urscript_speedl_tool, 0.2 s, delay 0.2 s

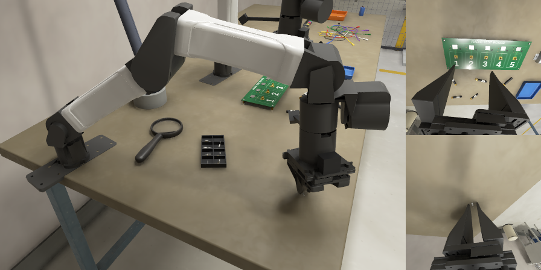R 188 421 422, 9 98 -19, 98 -6 16, 15. L 188 330 839, 0 100 5, 61 -4 79, 75. Camera 436, -1 57 82, 100 2 0

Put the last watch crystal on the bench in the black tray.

speedl(in_tool([0.001, -0.014, 0.001, 0.02, -0.02, 0.01]), a=5) # right
rq_move(249) # right
speedl(in_tool([0.000, 0.000, 0.000, 0.00, 0.00, 0.00]), a=5) # left
rq_move(0) # left
